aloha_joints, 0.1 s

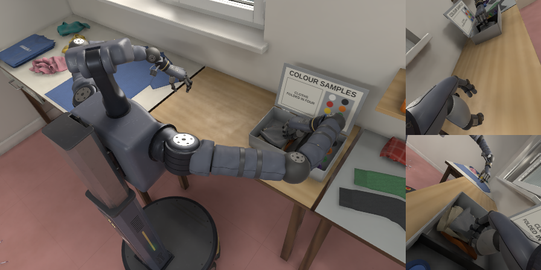R joints 70 61 -81 61 138 -80 -98, 533 -374 56, 1 25 -97, 4 97 25, 0, tips 17 43 122, 24 58 125, 6 57 124, -10 42 57, -22 42 51. L joints 107 61 -120 111 103 -37 -15, 501 201 102, 0 -1 -100, -54 84 0, 46, tips 15 -16 124, 24 -77 125, 6 -77 125, -10 -41 65, -21 -39 59. Torso joints 603. Base. Camera -259 -649 1006, 47 47 -75, 61 -79 -11
[1.870, 1.058, -2.095, 1.935, 1.789, -0.639, -0.267, 0.48, 0.015, -0.016, 0.124, 0.024, -0.077, 0.125, 0.006, -0.077, 0.125, -0.010, -0.041, 0.065, -0.021, -0.039, 0.059, 1.227, 1.062, -1.422, 1.066, 2.411, -1.403, -1.714, 0.00, 0.017, 0.043, 0.122, 0.024, 0.058, 0.125, 0.006, 0.057, 0.124, -0.010, 0.042, 0.057, -0.022, 0.042, 0.051, 0.603, 0.000, 0.000, 0.000]

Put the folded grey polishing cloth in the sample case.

[1.870, 1.058, -2.095, 1.935, 1.790, -0.639, -0.267, 0.48, 0.015, -0.016, 0.124, 0.024, -0.077, 0.125, 0.006, -0.077, 0.125, -0.010, -0.041, 0.065, -0.021, -0.039, 0.059, 1.251, 1.068, -1.437, 1.100, 2.354, -1.384, -1.673, 0.18, 0.015, 0.030, 0.124, 0.024, 0.063, 0.125, 0.006, 0.064, 0.125, -0.010, 0.041, 0.064, -0.021, 0.040, 0.058, 0.603, 0.000, 0.000, 0.000]
